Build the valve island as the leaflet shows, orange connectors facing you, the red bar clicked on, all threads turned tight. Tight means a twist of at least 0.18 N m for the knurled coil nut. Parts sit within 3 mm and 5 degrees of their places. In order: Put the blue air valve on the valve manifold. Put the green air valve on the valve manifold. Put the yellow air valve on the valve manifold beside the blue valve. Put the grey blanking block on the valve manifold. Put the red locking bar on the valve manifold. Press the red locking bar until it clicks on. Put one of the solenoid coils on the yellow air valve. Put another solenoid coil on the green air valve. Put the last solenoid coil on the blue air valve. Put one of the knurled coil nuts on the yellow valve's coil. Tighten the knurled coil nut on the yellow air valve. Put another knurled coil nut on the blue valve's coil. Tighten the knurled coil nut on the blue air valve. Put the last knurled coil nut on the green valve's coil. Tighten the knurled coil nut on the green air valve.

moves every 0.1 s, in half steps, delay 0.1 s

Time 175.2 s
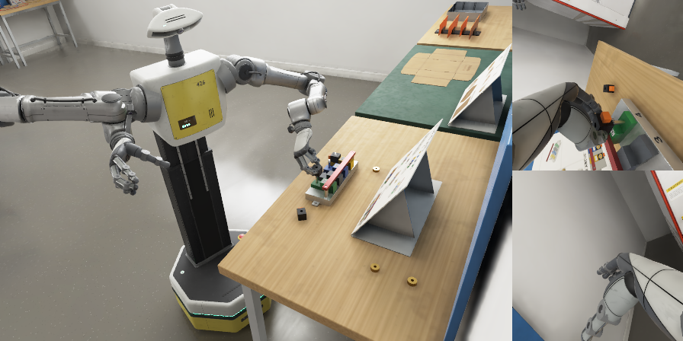C535 R418631445583531454457483411103t509490633i525612635m507613635r489613631e306597491 L533710540554577465555500584024t515470634i526429635m507429635r489453560e545676659

L500508500501500503500t503476492
L503508499505500510500t502477493m499512496
L506506496508500513500t503476492e515486486
L508504496508500513500t503476492
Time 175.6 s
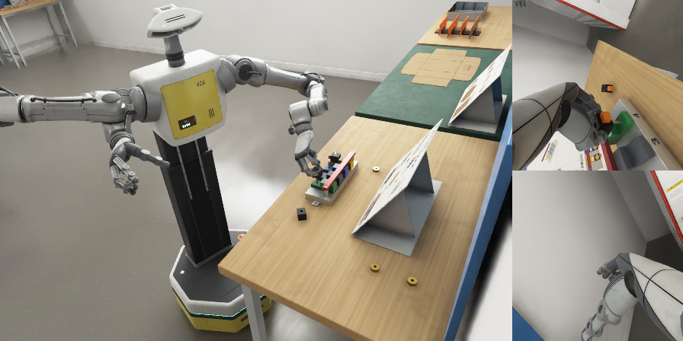C535 R418631445583531454457483411103t509490633i525612635m507613635r489613631e306597491 L533712539551579466554501584025t515470634i525429635m507429635r489453560e545677658

L504504499507500511500t503476492m499512495
Lt503477493i499512497
L497502503t503477493
L494502504499500497500t503476492
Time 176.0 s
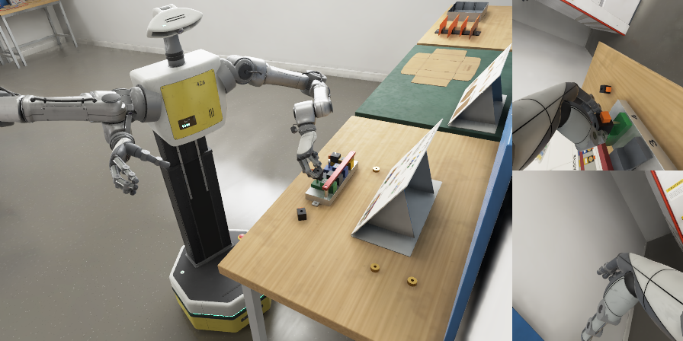C535 R418631445583531454457483411103t509490633i525612635m507613635r489613631e306597491 L534713539546583470554500584025t515470634i526429635m507429635r489453560e547675656

L492502506498500495500t503477493
L494504504494500492500t503478493i498511497m499511496
L496506505491500489500t503478493
L497508503492500487500t502479494
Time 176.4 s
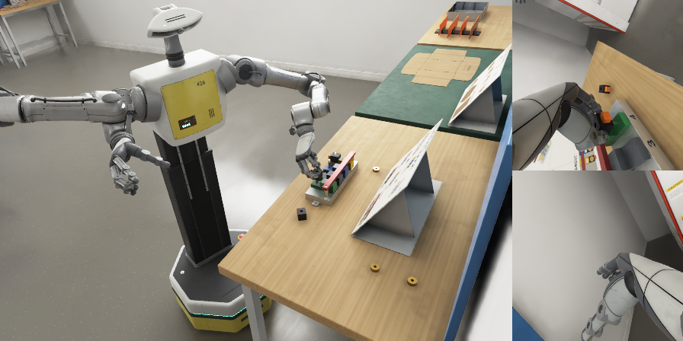C535 R418631445583531454457483411103t509490633i525612635m507613635r489613631e306597491 L533714539549581467554500584025t515470634i526429636m506429635r489453560e546676658

L497510503493500489500t502479494
L497512501t502478494
L499512502t502478493i499510497m500510496e497502501
L499510502t502479493
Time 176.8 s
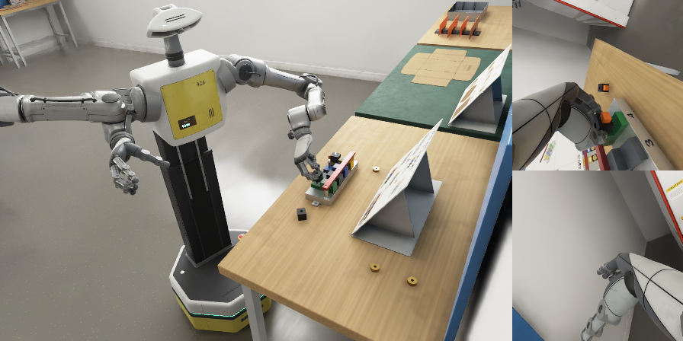C535 R418631445583531454457483411103t509490633i525612635m507613635r489613631e306597491 L533716539554576464555501584025t515470634i525429636m506429635r489453560e542680660

L499510502t502479493
L499510502t502479493
L499510502t503477493i499511497m499511496
L497510501t503476493
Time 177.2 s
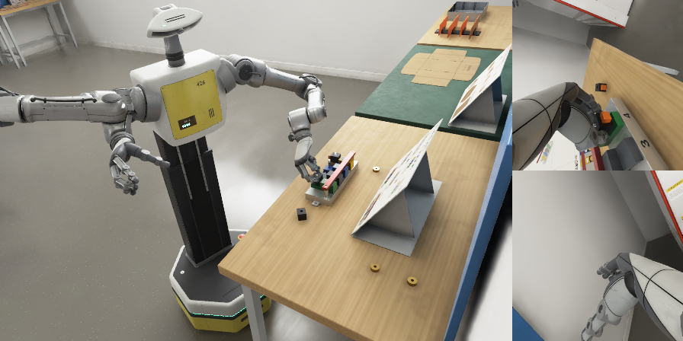C535 R418631445583531454457483411103t509490633i525612635m507613635r489613631e306597491 L533719539554576464555500584025t515470634i526429635m507429635r489453560e542680660

L497508501t503476492i498512496
Lt503477493
Lt502478493i498511497m500511496
Lt503477493
L499500502t503476493
Lt501486496i499507498m500507497
Lt500498500i500501500m500501500
Lt500501500i500499500m499500500
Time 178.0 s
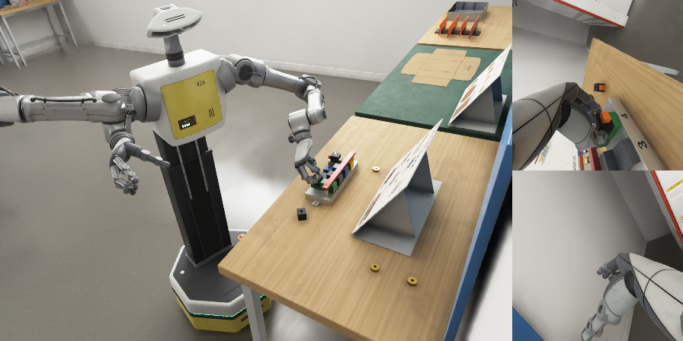C535 R418631445583531454457483411103t509490633i525612635m507613635r489613631e306597491 L533720539554576464555501584027t515471634i525428636m507428636r489453560e541682660

Lm500499500
Lt500500499i500499500
Lt500501500i500499500m500499500
Lt500502500i500497500m500497500
Lt500503500
Lt500501500r500501502
Lr500502505
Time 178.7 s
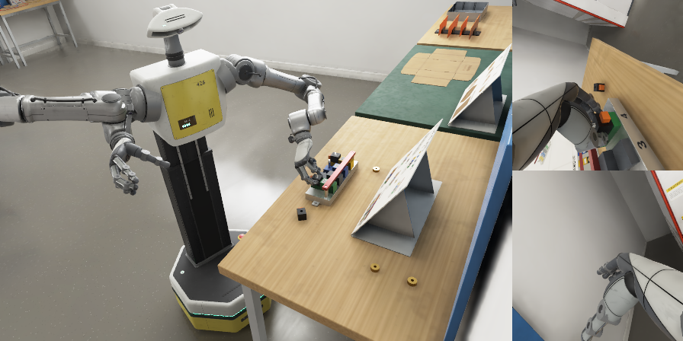C535 R418631445583531454457483411103t509490633i525612635m507613635r489613631e306597491 L533720539554576464555500584033t515474634i525425636m506425636r489453560e541682660

Lr500503507
Lr500502507
Lr500501505
L499492502r500500503
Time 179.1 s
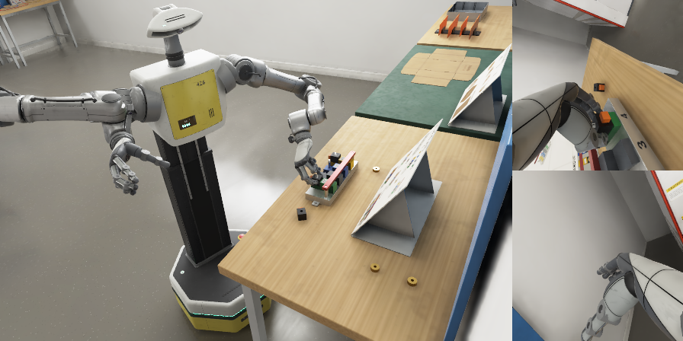C535 R418631445583531454457483411103t509490633i525612635m507613635r489613631e306597491 L533720539554576464555500584034t515474634i525424636m506424636r489457568e541682660

L497478503r500500502
L494458504t500503500i500497500m500497500e515480493
L492440504500504500500t499506500i500494500m500494500e525464489
L490436499502510501500e533454484
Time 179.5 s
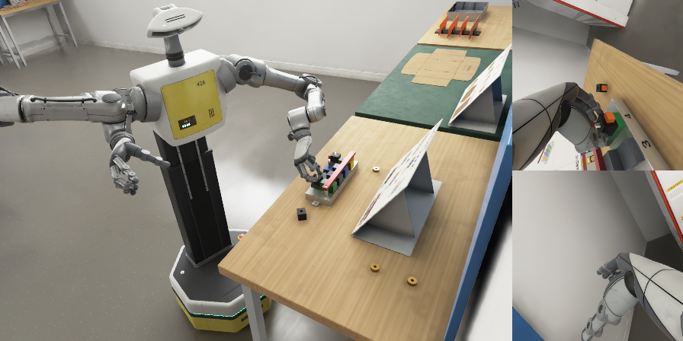C535 R418631445583531454457483411103t509490633i525612635m507613635r489613631e306597491 L532715540554576464555500584037t514475634i525423636m506423636r489457571e544678660

L486454485505522504500
L484474473504532506500
L483486464504534508500
L482492460506534506500
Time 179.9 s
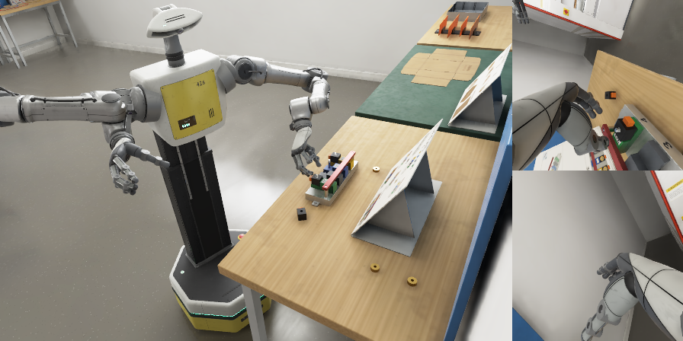C535 R418631445583531454457483411103t509490633i525612635m507613635r489613631e306597491 L529706536545579458568500573045t514480634i525418636m506419636r489457571e551670653

L479494457506536506500
L478498454506536506500
L476500454504536506500
L476504454505534504500
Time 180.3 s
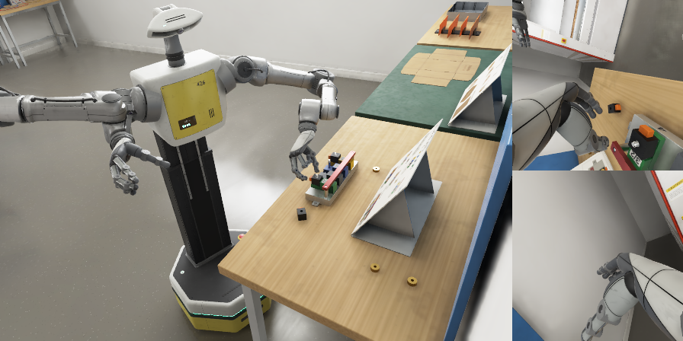C535 R418631445583531454457483411103t509490633i525612635m507613635r489613631e306597491 L525706527533582453582500557045t514480634i525418636m506419636r489457571e554670644

L475506455508534503500
L475510455508534503500
L477514456508536503500
L480520459508534503500
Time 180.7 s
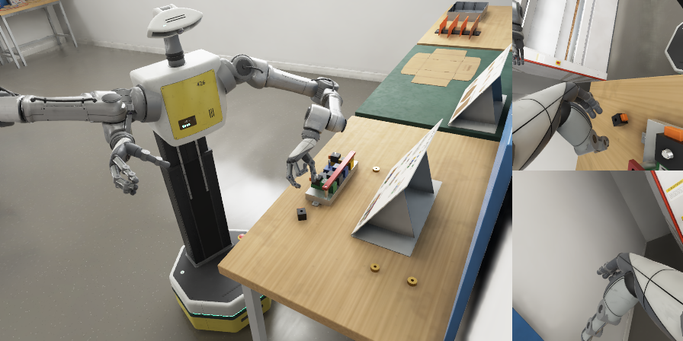C535 R418631445583531454457483411103t509490633i525612635m507613635r489613631e306597491 L519707517518585451594499534045t514480634i525418636m506418636r489457571e555675629

L483526464508532503500
L486530474506528502500
L491528484504522499500
L494522494503514499500
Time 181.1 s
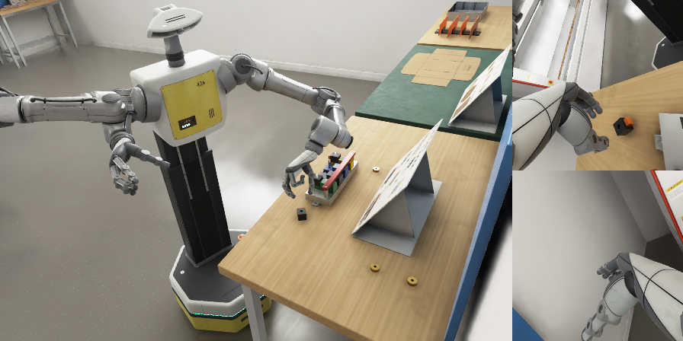C535 R418631444583531454457483411103t509490633i525612635m507613635r489613631e305597491 L515714509504588453600500509045t514480634i525418636m506418636r489457571e554680613

hold
L499502502
hold
hold
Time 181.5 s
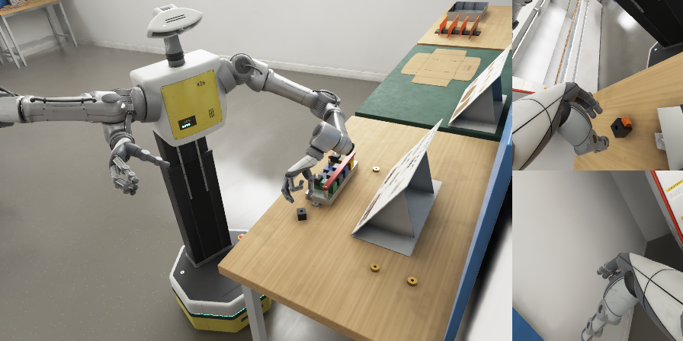C535 R418631445583531454457483411103t509490633i525612635m507613635r489613631e305597491 L514716508503588453600500505045t514480634i525418636m506419636r489457571e553681612

hold
hold
hold
L501500503
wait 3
L498514499
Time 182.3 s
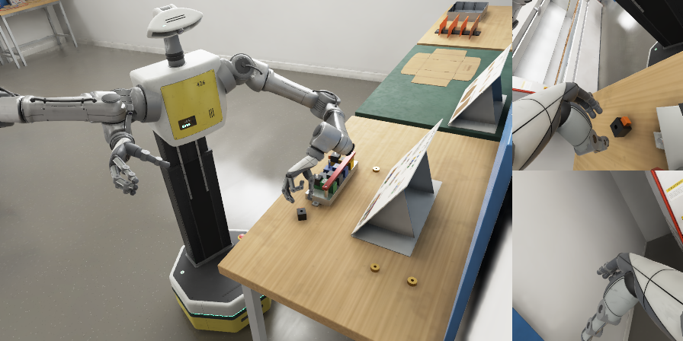C535 R418631445583531454457483411103t509490633i525612635m507613635r489613631e305597491 L515716508503588453600500505045t514480634i525418636m506419636r489457571e553681612

L499534497500502500500
L498550495
L498556493
L498550495
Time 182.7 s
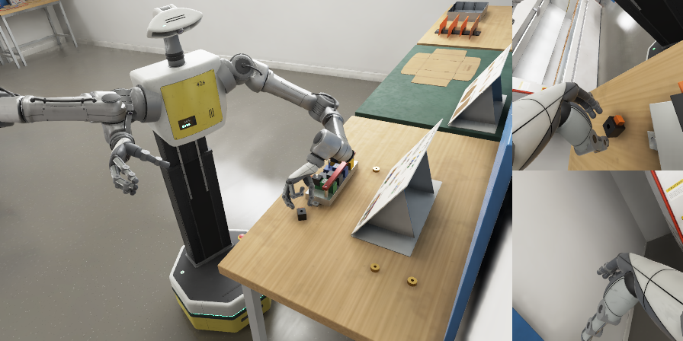C535 R418631445583531454457483411103t509490633i525612635m507613635r489613631e305597491 L514724507502588453600500504045t514480634i525418636m506418636r489457571e551684611

L499538497500500500500
L500518500
hold
L499498502
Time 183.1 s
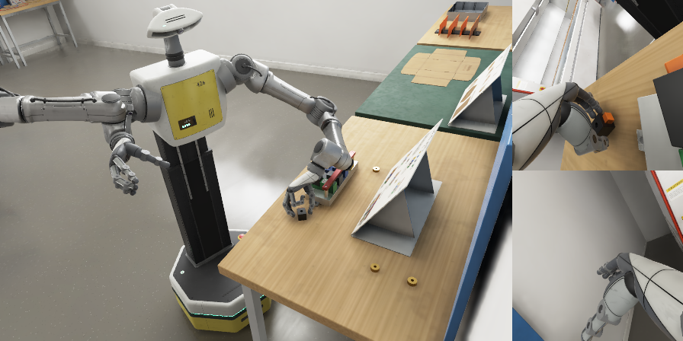C535 R418631445583531454457483411103t509490633i525612635m507613635r489613631e305597491 L514731506502588453600500504045t514480634i525418636m506418636r489457571e549687611

Lt501496500i500504500m500504500
Lt501492500i500508500m500508500
Lt502490501i500510500m500510500
Lt501496501i500506500m500506500
Lt501496500i500505500m500505500
